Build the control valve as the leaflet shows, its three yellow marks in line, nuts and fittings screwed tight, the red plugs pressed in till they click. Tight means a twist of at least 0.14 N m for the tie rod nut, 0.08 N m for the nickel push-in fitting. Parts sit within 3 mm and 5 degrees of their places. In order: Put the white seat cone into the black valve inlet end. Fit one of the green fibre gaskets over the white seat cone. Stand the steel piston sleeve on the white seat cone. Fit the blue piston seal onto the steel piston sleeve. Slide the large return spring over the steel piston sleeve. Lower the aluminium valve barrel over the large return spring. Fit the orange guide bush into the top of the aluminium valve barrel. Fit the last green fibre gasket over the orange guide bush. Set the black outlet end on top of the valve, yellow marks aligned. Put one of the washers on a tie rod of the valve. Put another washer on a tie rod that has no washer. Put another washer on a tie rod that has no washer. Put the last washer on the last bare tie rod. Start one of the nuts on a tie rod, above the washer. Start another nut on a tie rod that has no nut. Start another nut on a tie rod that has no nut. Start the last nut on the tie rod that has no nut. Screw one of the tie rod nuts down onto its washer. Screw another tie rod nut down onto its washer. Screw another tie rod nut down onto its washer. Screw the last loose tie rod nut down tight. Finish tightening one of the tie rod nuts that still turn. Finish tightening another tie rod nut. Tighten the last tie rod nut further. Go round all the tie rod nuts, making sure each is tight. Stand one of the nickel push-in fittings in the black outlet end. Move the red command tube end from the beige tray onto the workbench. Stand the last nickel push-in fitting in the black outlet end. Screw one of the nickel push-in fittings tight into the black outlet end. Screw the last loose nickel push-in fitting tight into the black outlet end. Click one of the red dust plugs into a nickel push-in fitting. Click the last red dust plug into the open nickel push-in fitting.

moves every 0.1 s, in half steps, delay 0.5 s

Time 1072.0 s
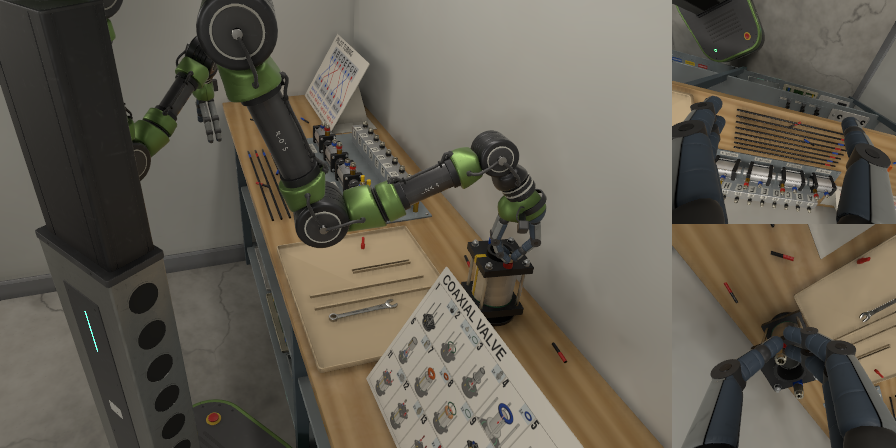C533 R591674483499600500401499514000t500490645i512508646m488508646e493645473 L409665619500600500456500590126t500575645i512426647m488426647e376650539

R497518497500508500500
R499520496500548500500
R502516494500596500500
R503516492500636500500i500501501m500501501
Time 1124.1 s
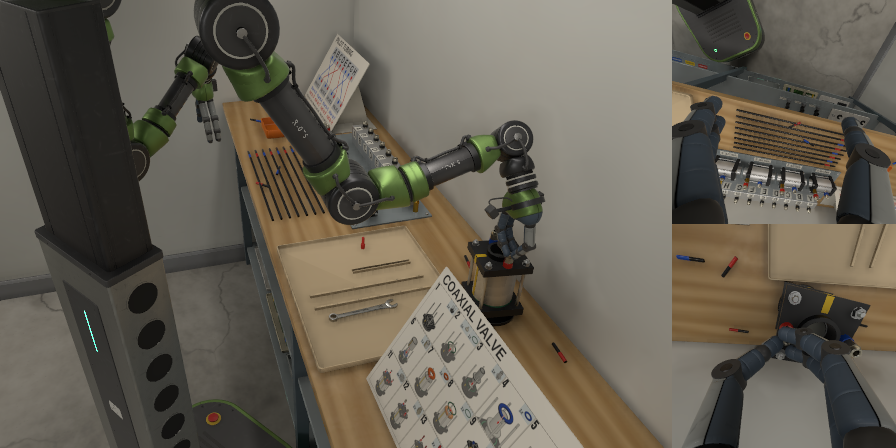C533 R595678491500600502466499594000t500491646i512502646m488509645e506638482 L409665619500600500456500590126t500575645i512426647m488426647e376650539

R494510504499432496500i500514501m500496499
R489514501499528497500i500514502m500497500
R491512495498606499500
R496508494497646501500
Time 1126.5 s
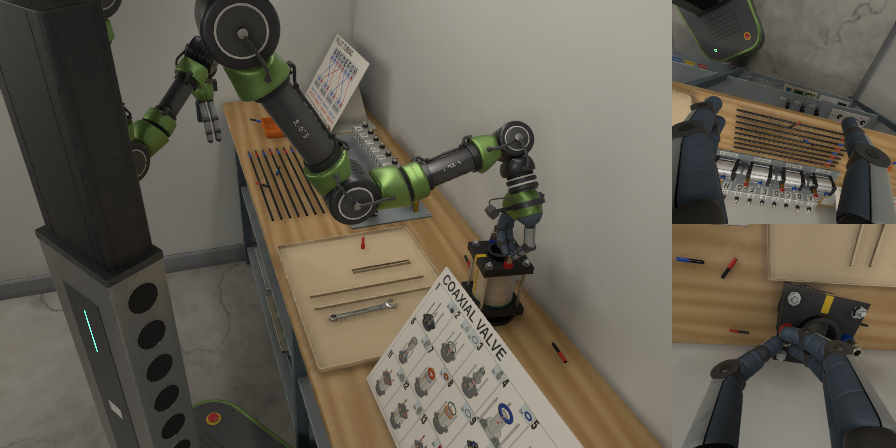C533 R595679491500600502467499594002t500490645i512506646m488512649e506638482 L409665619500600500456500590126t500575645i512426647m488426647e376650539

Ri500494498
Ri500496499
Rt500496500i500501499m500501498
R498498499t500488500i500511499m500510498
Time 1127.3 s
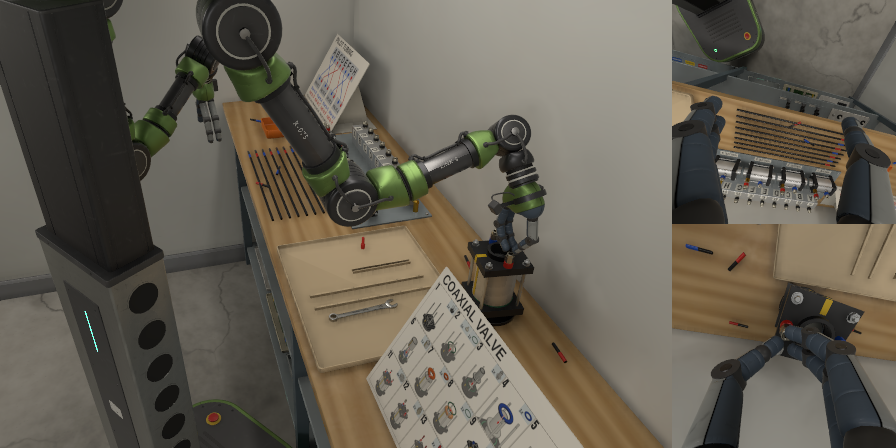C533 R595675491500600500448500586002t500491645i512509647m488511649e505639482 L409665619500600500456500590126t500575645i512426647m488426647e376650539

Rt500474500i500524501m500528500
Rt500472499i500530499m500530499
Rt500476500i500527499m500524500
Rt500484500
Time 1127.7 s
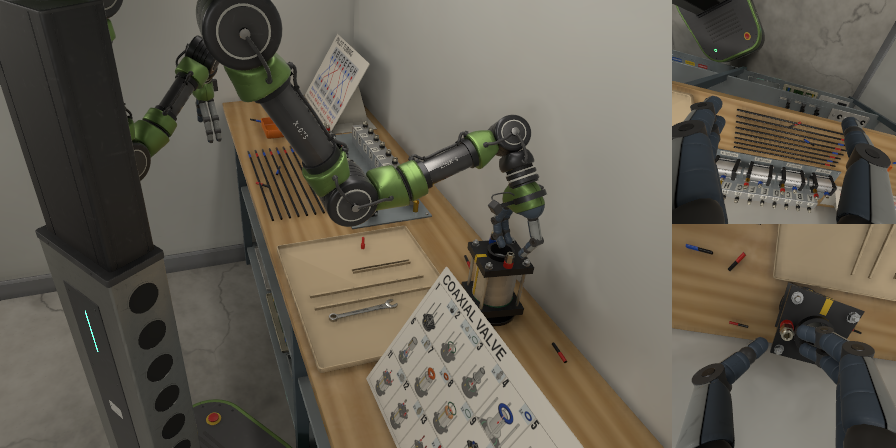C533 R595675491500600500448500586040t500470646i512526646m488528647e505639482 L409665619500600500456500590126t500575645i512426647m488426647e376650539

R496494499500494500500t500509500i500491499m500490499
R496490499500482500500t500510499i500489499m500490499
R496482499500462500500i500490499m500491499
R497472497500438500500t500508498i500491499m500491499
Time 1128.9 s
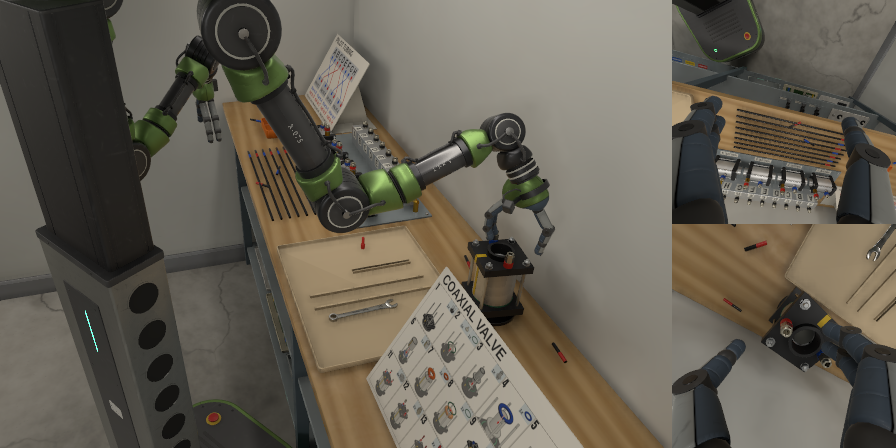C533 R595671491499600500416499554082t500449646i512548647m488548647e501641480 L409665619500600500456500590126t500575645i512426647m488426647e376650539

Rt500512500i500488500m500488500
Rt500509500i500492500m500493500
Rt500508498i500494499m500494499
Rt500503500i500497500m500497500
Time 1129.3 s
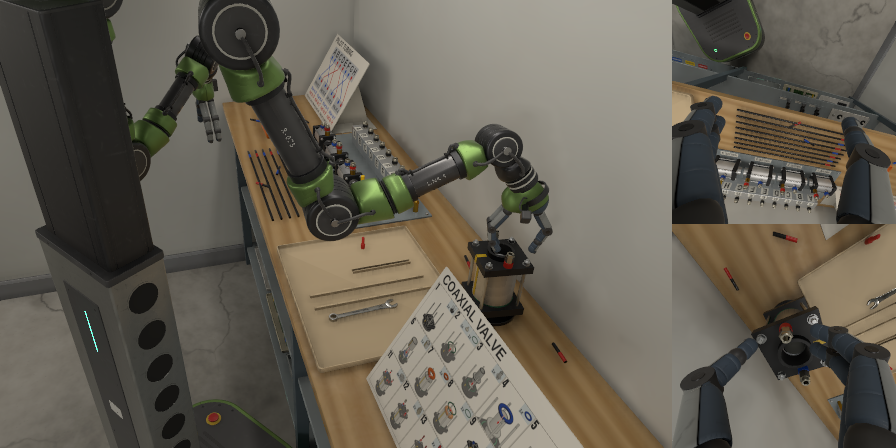C533 R595675490500600500401500512054t500463646i512535647m488534647e497643476 L409665619500600500456500590126t500575645i512426647m488426647e376650539

Rt500506498i500495499m500495499
R498500499t500515494i500488496m500488496
Rt500503499i500498499m500497499
Rt500508498i500493498m500493498
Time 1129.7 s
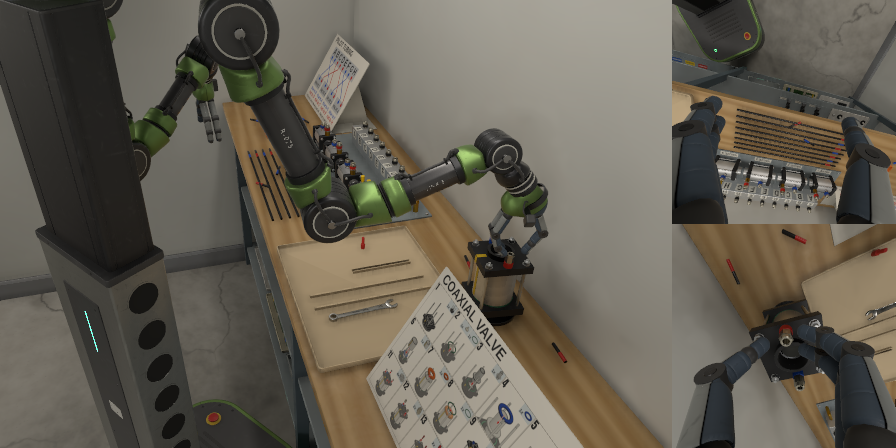C533 R595676490500600500400500504029t500476646i512522647m488523647e495644475 L409665619500600500456500590126t500575645i512426647m488426647e376650539

Rt500492504i500505503m500505503
Rt500494503i500504502m500504502
Rm500505502
hold
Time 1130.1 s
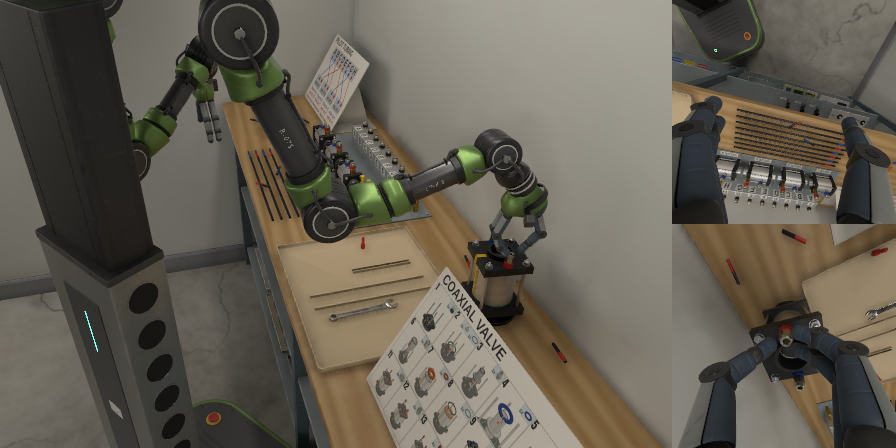C533 R595676490500600500400500504011t500487642i512514644m488515645e495644475 L409665619500600500456500590126t500575645i512426647m488426647e376650539

hold
R496498499500514500500
R494498500500530500500
R493502502500546500500
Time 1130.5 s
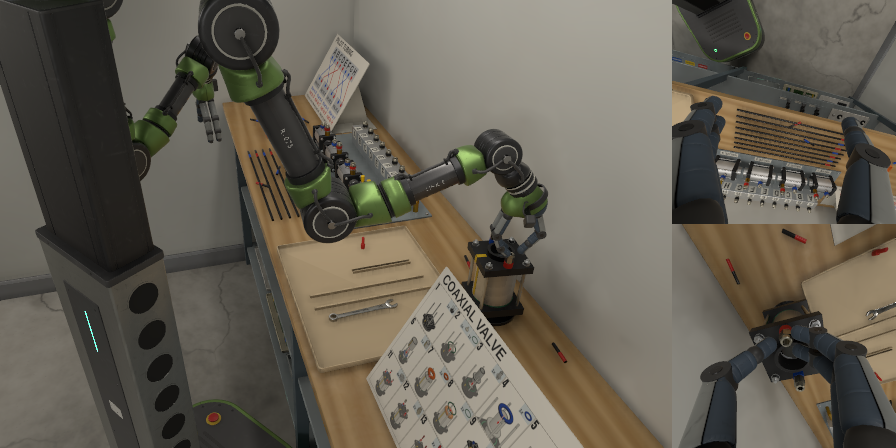C533 R595676490500600500400500504018t500482645i512517646m488517646e495644475 L409665619500600500456500590126t500575645i512426647m488426647e376650539

R493510502500554500500
R493522502500544500500
R494530500500530500500
R496528499
R496522499
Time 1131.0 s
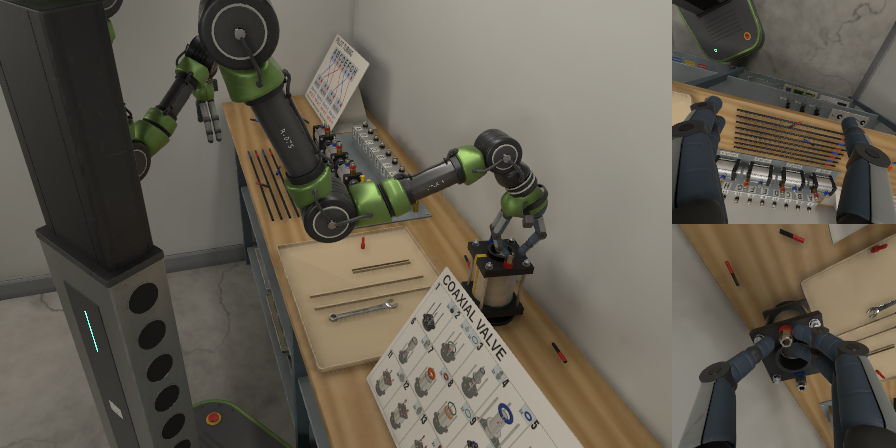C533 R595676490500600500400500509020t500481645i512518646m488518647e495644476 L409665619500600500456500590126t500575645i512426647m488426647e376650539

hold
hold
hold
hold
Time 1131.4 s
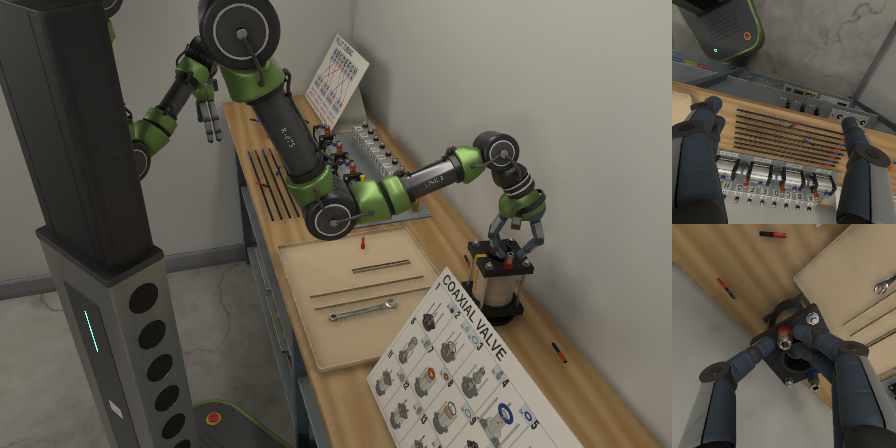C533 R594679490500600500406500533020t500481645i512518646m488518647e496644477 L409665619500600500456500590126t500575645i512426647m488426647e376650539

Rt500504500i500496500m500496500
Rt500505500m500495500
Ri500496500m500495500
R498498499t500505500i500496500m500495500
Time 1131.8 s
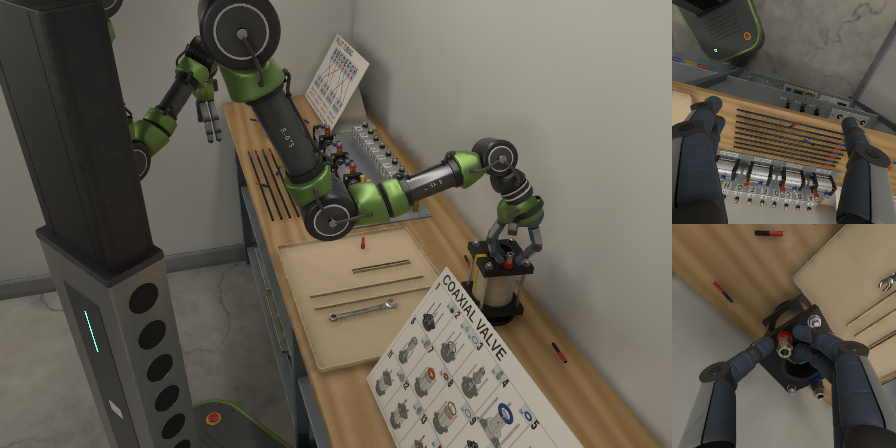C533 R594682490500600500406500535020t500481645i512518646m488518647e495644477 L409665619500600500456500590126t500575645i512426647m488426647e376650539

Rt500499500i500496500m500499500
Rt500499500i500496501
Ri500495500m500500499
Ri500495500
Ri500494500
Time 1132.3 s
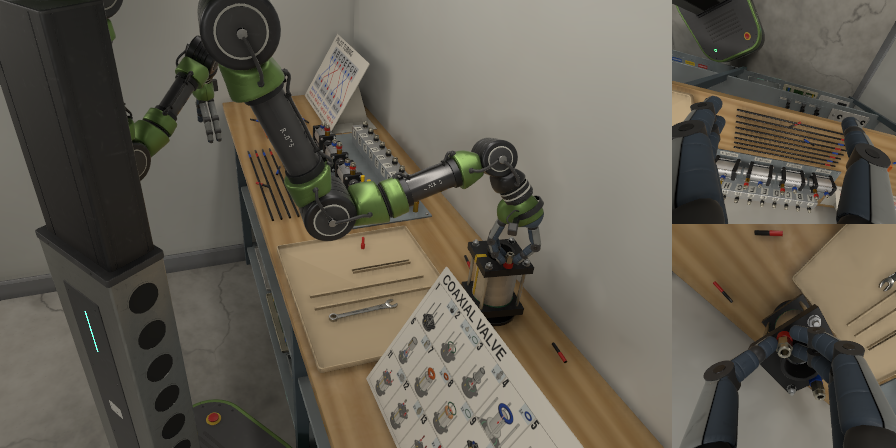C533 R594682490500600500406500535013t500485646i512514646m488515647e495644477 L409665619500600500456500590126t500575645i512426647m488426647e376650539

Rt500504499i500498499m500496499
Rt500512495i500493496m500490497
Rt500519491i500488493m500485494
R498498499500502500500t500520490i500488493m500483493
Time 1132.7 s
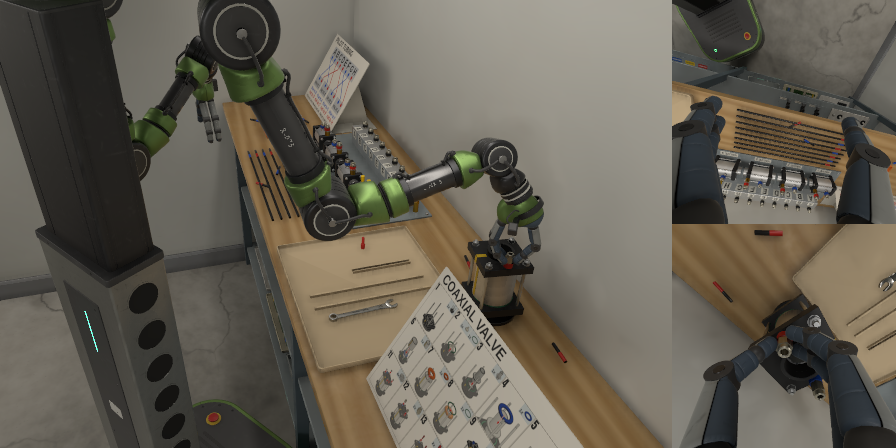C533 R594682490500600500406500535011t500484646i512510647m488515647e495644477 L409665619500600500456500590126t500575645i512426647m488426647e376650539

R496496499500514500500i500491496
R496496501500528500500t500517492i500496498m500482492
R494496500500540500500
R493496502500544500500m500481492
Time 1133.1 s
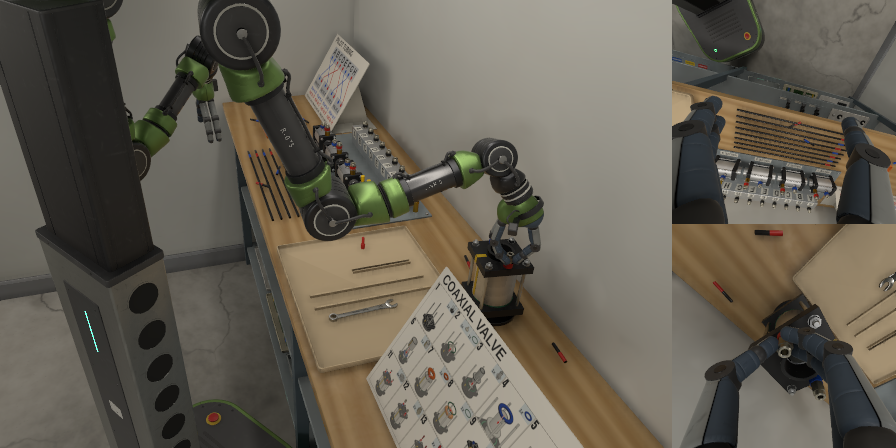C533 R594682490500600500406500535007t500486645i512505646m488514647e495644477 L409665619500600500456500590126t500575645i512426647m488426647e376650539

R494496500501534498500
hold
R496496501
R496496501498504499500
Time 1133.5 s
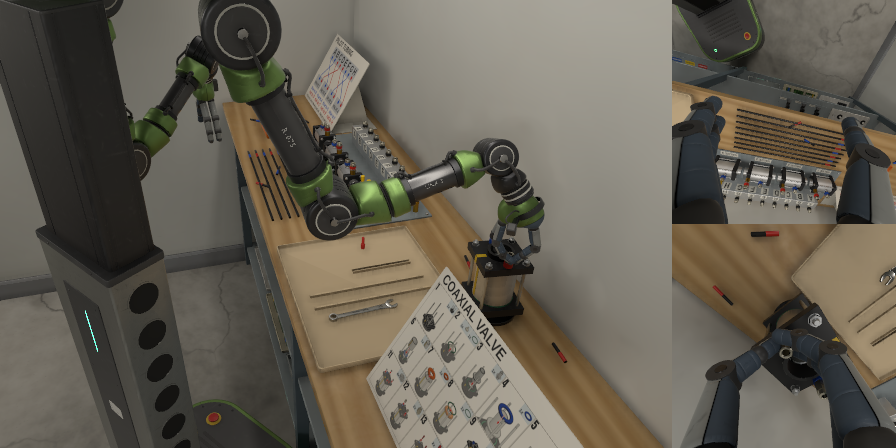C533 R594682490499600500410499543000t500488644i512496641m488514646e496644477 L410665619500600500456500590126t500575645i512426647m488426647e376650539

hold
hold
hold
R496496501500512500500
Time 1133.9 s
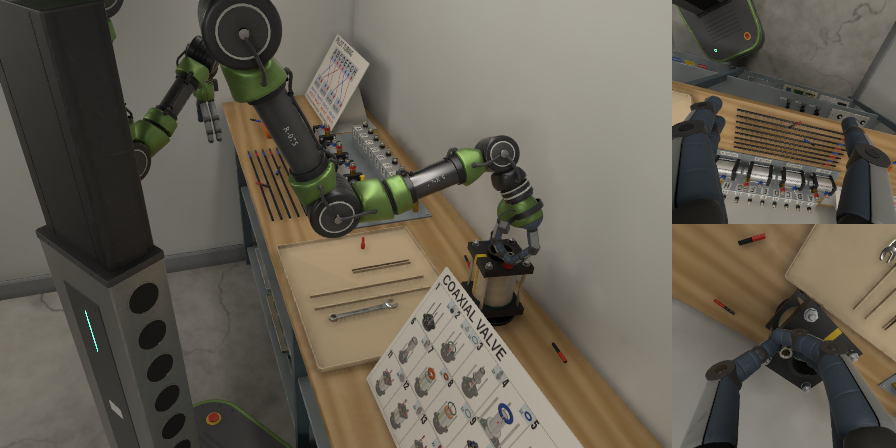C533 R594682490500600501418500557000t500488644i512496641m488514646e497643478 L410665619500600500456500590126t500575645i512426647m488426647e376650539

R496496501500524500500
R496496501500536500500
R493496502500538500500
R495496502500530500500
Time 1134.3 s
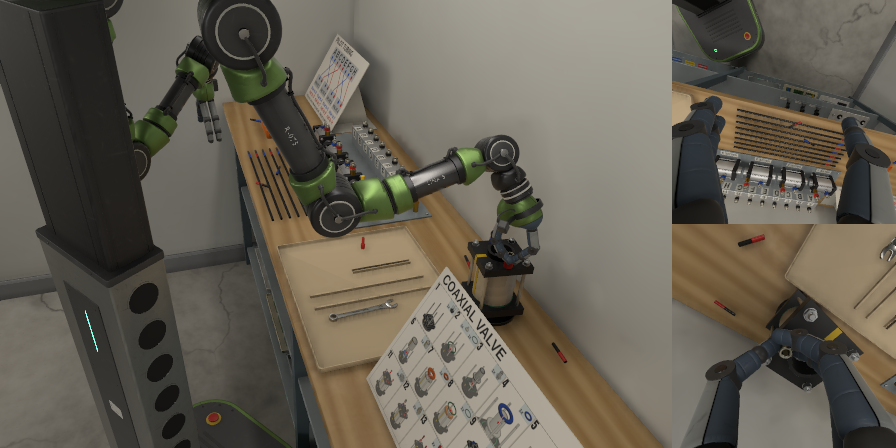C533 R594682490500600500419500558000t500488644i512496641m488514646e497643479 L410665619500600500456500590126t500575645i512426647m488426647e376650539

R496496501
hold
hold
hold
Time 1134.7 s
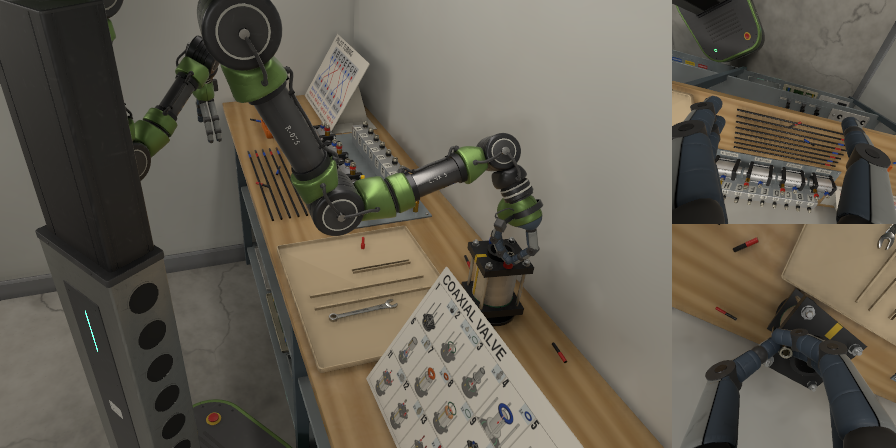C533 R594682490500600500426500567000t500488644i512496641m488514647e498642479 L410665619500600500456500590126t500575645i512426647m488426647e376650539

Rt500513495m500485494
Rt500504498i500499499m500495498
Rt500499500i500501500m500501500
Rt500498500i500503500m500502500
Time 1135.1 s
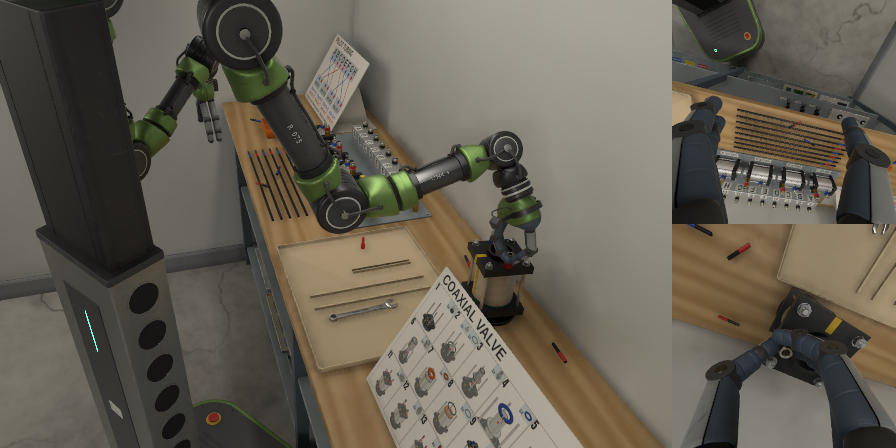C533 R594682491500600501433499574000t500488644i512496641m488514647e500642480 L410665619500600500456500590126t500575645i512426647m488426647e376650539

Rt500497500i500504501m500503500
Rt500497500i500505501m500504500
Rt500495500i500514503
Ri500516504m500501500
Rt500498501i500514504
Ri500509503
hold
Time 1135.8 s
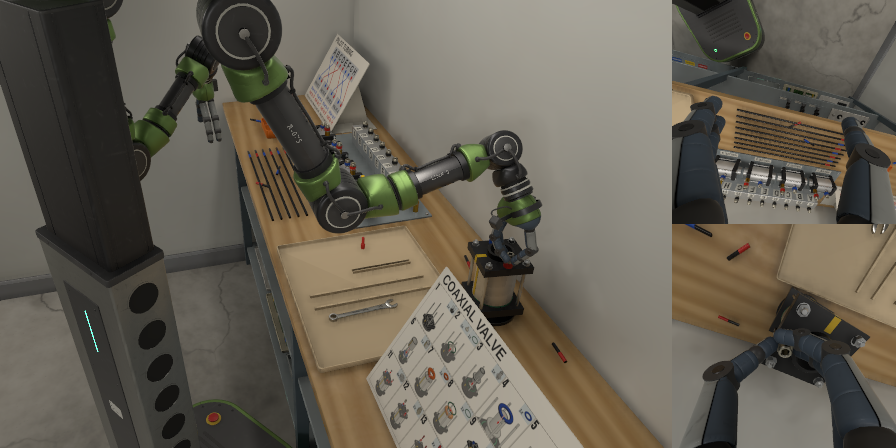C533 R594682491500600500433499574006t500485645i512498641m488516647e500641480 L409665619500600500456500590126t500575645i512426647m488426647e376650539

R496494499i500503501
R496488499
R497476501500498500500
R498464506500492500500
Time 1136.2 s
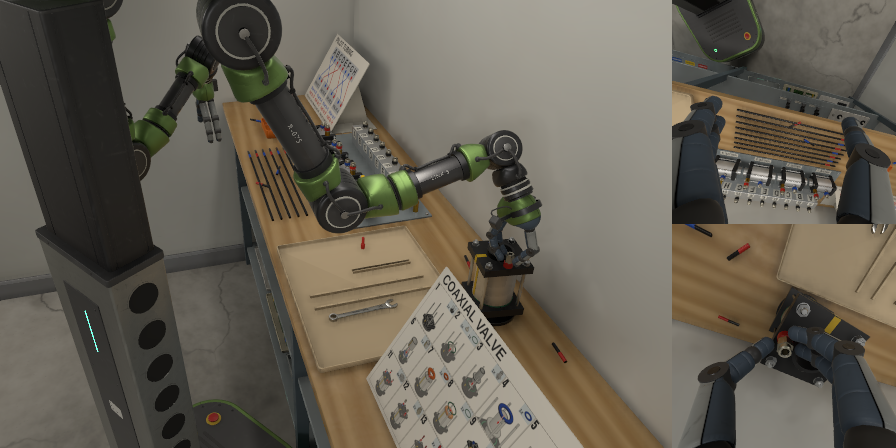C533 R594682491500600500433499575019t500480645i512514646m488519647e500641480 L409665619500600500456500590126t500575645i512426647m488426647e376650539

R497450516500478500500
R496444530500462500500
R493448546500440500500
R493458559500424500500
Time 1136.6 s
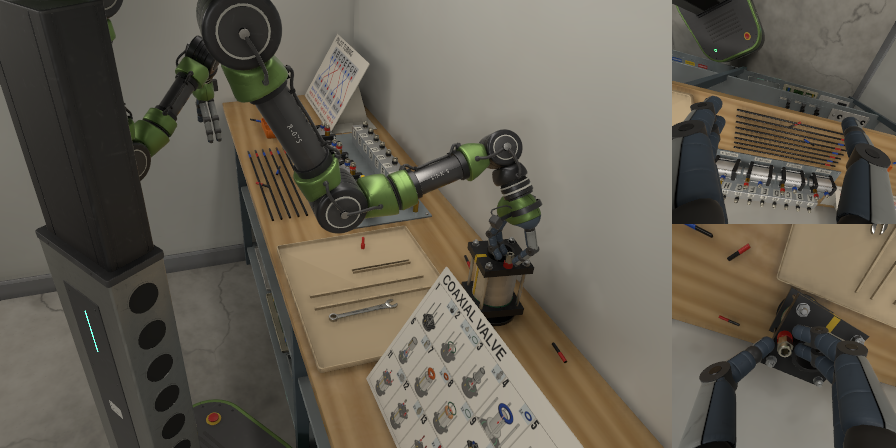C533 R593682491500600500433499575021t500481646i512518647m488519647e500641480 L409665619500600500456500590126t500575645i512426647m488426647e376650539

R492478565501414498500
R494494568501410498500
R494512568501410498500
R493524563501416498500
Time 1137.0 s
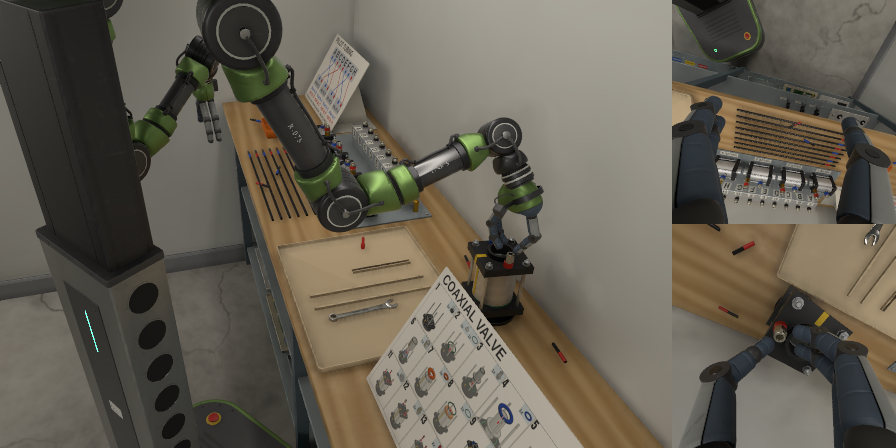C533 R593674493499600500425499566021t500481646i512518647m488519647e500641481 L409665619500600500456500590126t500575645i512426647m488426647e376650539

R493528551503432499500
R496524537503450499500
R497514522503470499500
hold
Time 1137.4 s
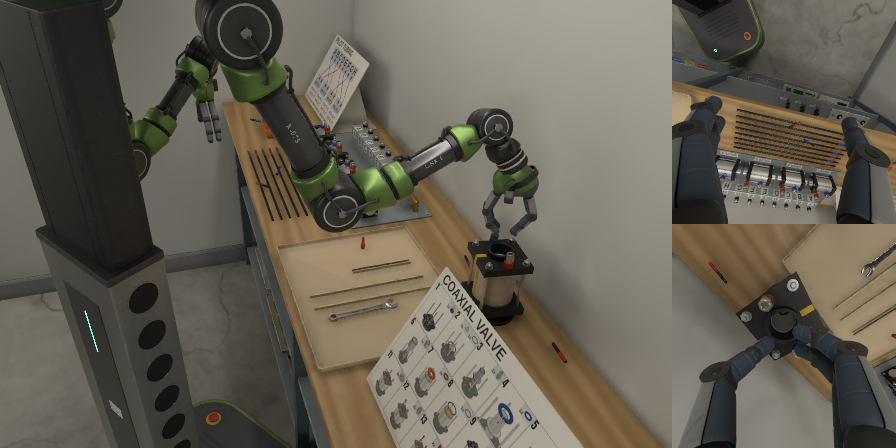C533 R593671503499600500404499527021t500481646i512518647m488519647e498642482 L409665619500600500456500590126t500575645i512426647m488426647e376650539

hold
R498500499500498500500
hold
hold
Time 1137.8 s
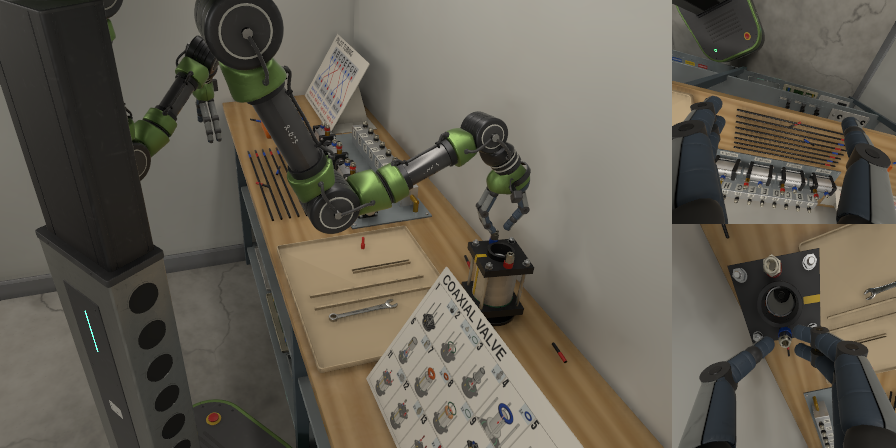C533 R592675511500600500400500493021t500481646i512518647m488519647e496643482 L409665619500600500456500590126t500575645i512426647m488426647e376650539

hold
hold
hold
hold
hold
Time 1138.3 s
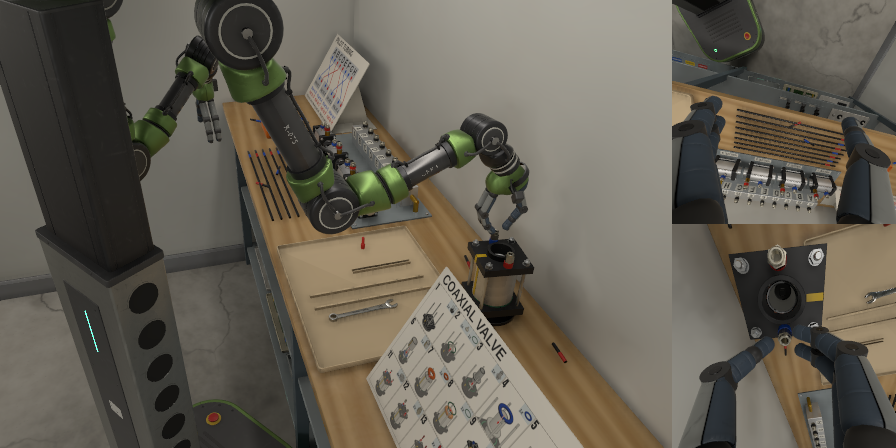C533 R592676512500600500401500486021t500481646i512518647m488519647e496643482 L409665619500600500456500590126t500575645i512426647m488426647e376650539

R498504499500498500500
R498510499500494500500
R498522499
R498530499
R496530499
R496524499
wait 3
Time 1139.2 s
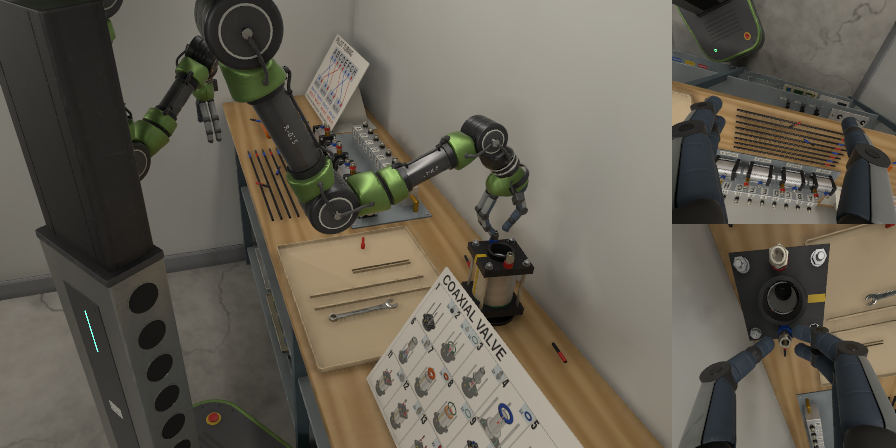C533 R592678512500600500401500484021t500481646i512518647m488519647e496643481 L409665619500600500456500590126t500575645i512426647m488426647e376650539

hold
Rt500505500i500495500m500495500
hold
Rt500505500i500494500m500495500
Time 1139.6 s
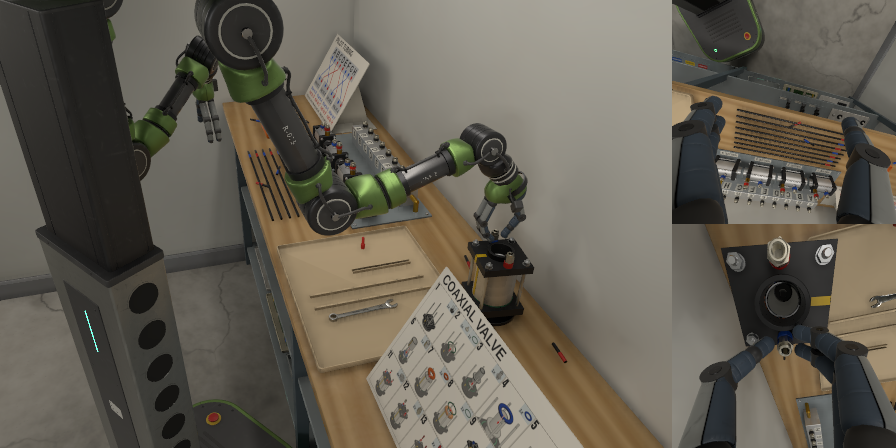C533 R592682512500600500401500484021t500481646i512518647m488519647e495643481 L409665619500600500456500590126t500575645i512426647m488426647e376650539

Rt500506500i500494500m500494500
Rt500501500i500494500m500499500
Ri500494499
Ri500494500
Rt500507498i500497499m500494498
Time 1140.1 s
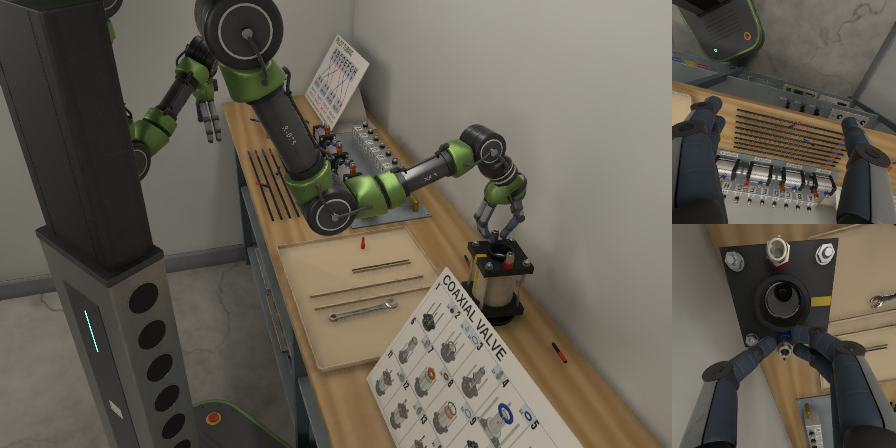C533 R592682512500600500401500484017t500483646i512516647m488517647e495644481 L409665619500600500456500590126t500575645i512426647m488426647e376650539

Rt500515494i500493496m500488495
Rt500521490i500488493m500482493
Rt500522489i500488494m500481492
R496498499500514500500t500520490i500492496
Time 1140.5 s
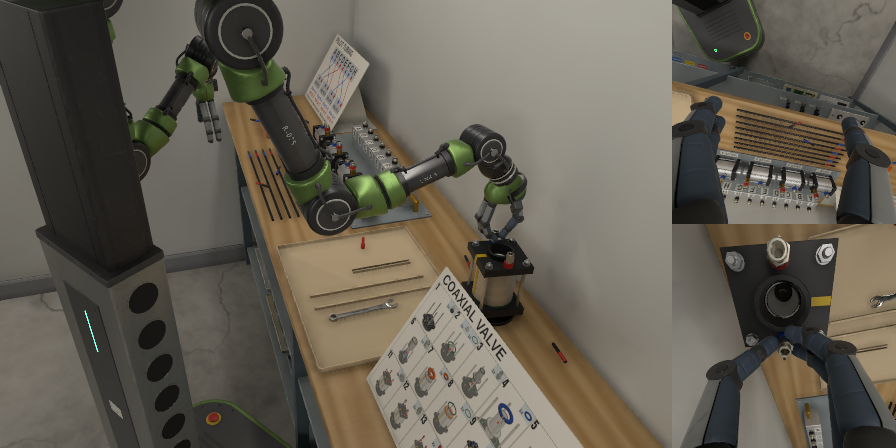C533 R592682512500600500401500484010t500485646i512509647m488515648e495643481 L409665619500600500456500590126t500575645i512426647m488426647e376650539

R494496498500528500500i500496498m500480492
R494496498501540498500
R494498500501544498500m500480491
R494498500500534500500
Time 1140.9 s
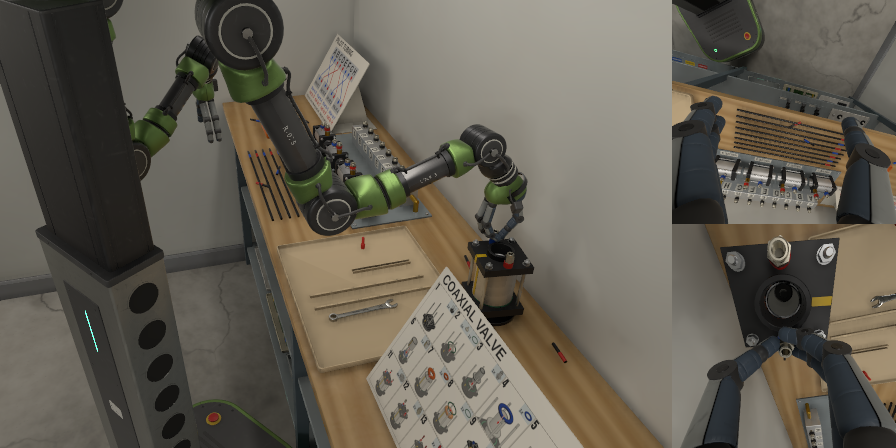C533 R592682512500600500401500484004t500488646i512503644m488514647e495643481 L409665619500600500456500590126t500575645i512426647m488426647e376650539

R494498500500522500500
hold
hold
hold
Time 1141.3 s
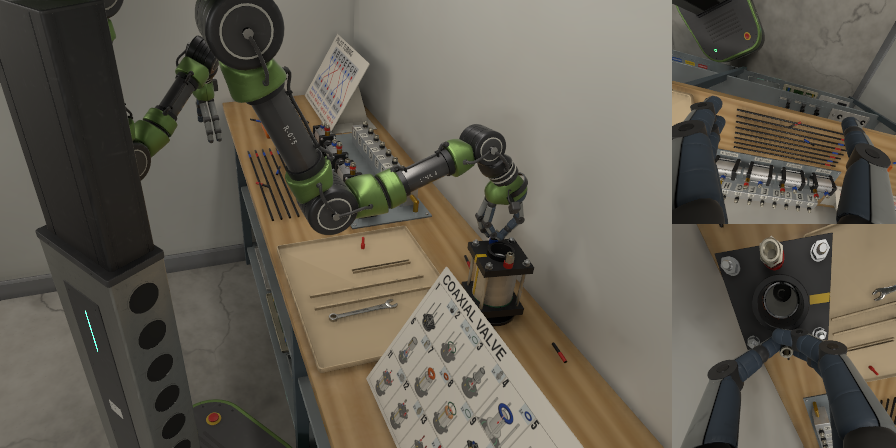C533 R592682512500600500400500494000t500489645i512497641m488515647e495643482 L409665619500600500456500590126t500575645i512426647m488426647e376650539

hold
R496498499500500500500
hold
hold
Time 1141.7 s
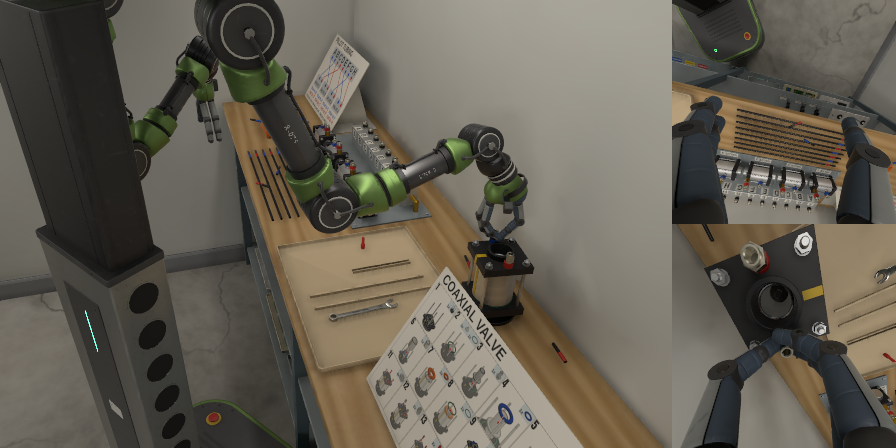C533 R592682512500600501400500508000t500489645i512497641m488515647e495643482 L410665619500600500456500590126t500575645i512426647m488426647e376650539

hold
Rt500516492m500481492 L501502503
R496496501t500507497i500499499m500492497 L505504504
R496492501t500499500i500501500m500501500 L509506505500502500500
R494484500t500498500i500502500m500502500 L511508506
R492466504t500498500i500503500m500503500 L510508508
R488446511t500497500i500505501m500504500 L512510508
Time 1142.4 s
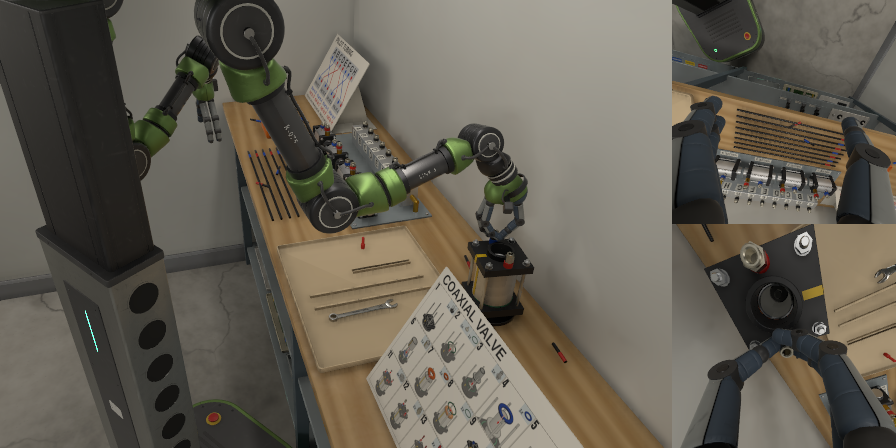C533 R592682512500600501400500508000t500489645i512497641m488515647e495643482 L409665619500600500456500590126t500575645i512426647m488426647e376650539

R478420533t500494500i500514503 L516512510500502500500
R468404557t500495500i500516504m500501499 L521514512
R453406587500498500500t500497500i500514503m500499499 L526516515500504500500
R439422610500496500500i500509502 L530518517
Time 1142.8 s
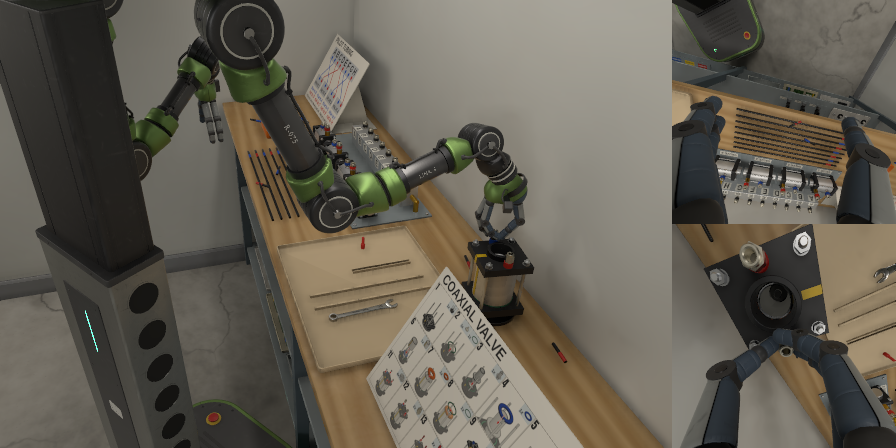C533 R592682512500600501400500509004t500486645i512498641m488517648e495643482 L411666620500600500457500590126t500575645i512426647m488426647e377650540

R425450631499494502500 L531520519501504498500
R418472645500494500500i500503501 L532520517501504498500
R414488652500494500500 L532520517
R413494654500494500500 L532520517500504500500
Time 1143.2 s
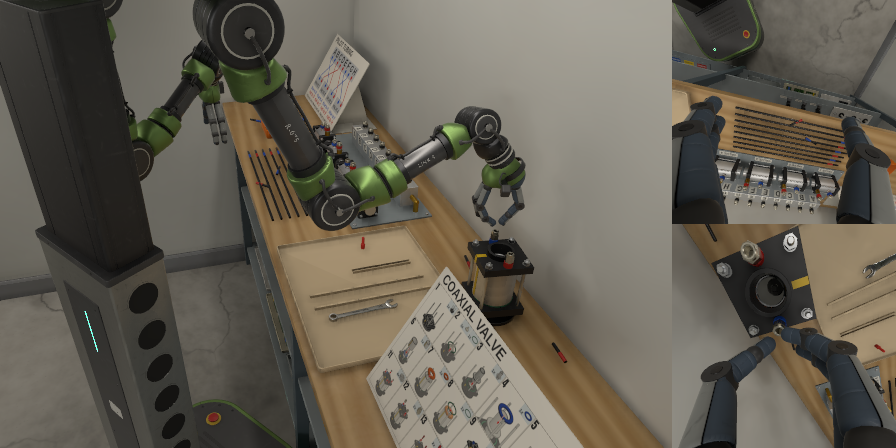C533 R590672516500600501400500509016t500481645i512509644m488520647e496642484 L413668621500600500458500591126t500575645i512426647m488426647e378650541

R413496656500494500500 L532520517
R413498656500494500500 L532520517500504500500
R413500656502494501500 L532520517501504498500
R413498656502494501500 L532520517
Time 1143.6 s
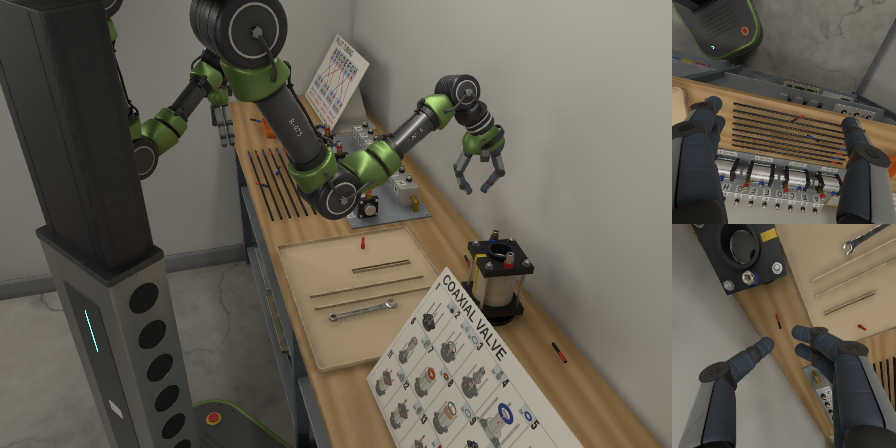C533 R581662532500600500400500507021t500480645i512517646m488519647e496641492 L418671624500600500459500591126t500575645i512426647m488426647e380650544

R413498656502494501500 L530520517501504498500
R413498656502494501500 L529518514
R413498656500494500500 L524516510
R413498654500494500500 L520512509500502500500
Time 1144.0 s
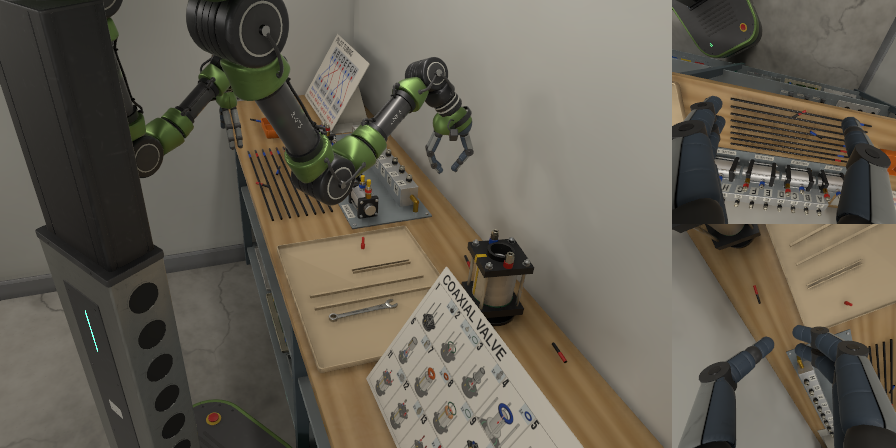C533 R568662556500600500400500504021t500480645i512518646m488519647e493639502 L423674627500600500461500592126t500575645i512426647m488426647e382650547

R415496650500494500500 L516508508
R420496642502494501500 L514506507
R433496616 L513506506500502500500
R449498586 L511506504
